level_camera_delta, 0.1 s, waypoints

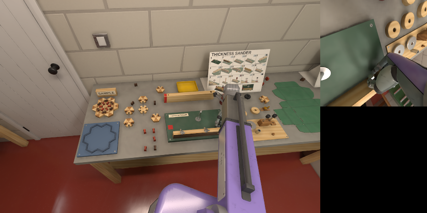R 350 783 449, -53 60 -60, 72 69 6, 1, tips 15 33 122, 16 62 122, 6 36 86, -9 31 78, -18 32 69. Base. Camera 829, 0 80 60, 100 0 0

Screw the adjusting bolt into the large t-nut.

R496500500508501443499t501511496i501489497m500499496r500499496l501499497 B500500500
